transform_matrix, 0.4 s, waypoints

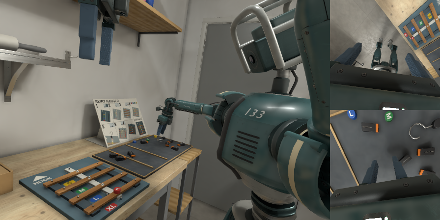R 255 -705 99, 18 -13 -98, -59 -81 0, 36. L 467 112 454, 0 0 -100, 0 -100 0, 110. Base. Camera 375 473 425, -11 -98 -15, -99 9 13
right matrix: 0.787 -0.591 0.176 0.255 -0.578 -0.806 -0.126 -0.705 0.216 -0.002 -0.976 0.099; gripper: 0.036
left matrix: 1.000 0.002 0.001 0.467 0.002 -1.000 -0.001 0.112 0.001 0.001 -1.000 0.454; gripper: 0.110
base: 0.000 0.000 0.000

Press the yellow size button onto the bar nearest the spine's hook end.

right matrix: 0.742 -0.640 0.200 0.215 -0.615 -0.768 -0.177 -0.831 0.267 0.009 -0.964 0.083
left matrix: 1.000 0.001 0.000 0.467 0.001 -1.000 -0.001 0.112 0.000 0.001 -1.000 0.454
